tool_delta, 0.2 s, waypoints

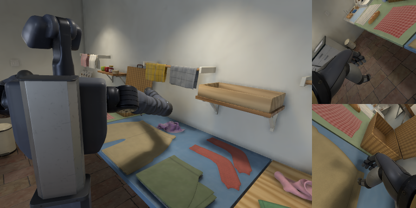R -111 461 1326, 0 100 -1, -58 1 81, 41, tips 15 19 124, 21 75 125, 4 75 125, -12 76 122, -28 78 110. L -697 338 985, 0 100 0, 44 0 -90, 43, tips 15 -18 124, 21 -76 125, 4 -76 125, -12 -76 122, -28 -77 109. Base. Camera 556, 1 27 96, 100 -5 0

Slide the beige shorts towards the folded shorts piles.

R497500505499499500501t500499500i500500500m500500500r500500500l500500500 L543491516500500500499t500500500i500501500m500499500r500500500l500500500 B500500499
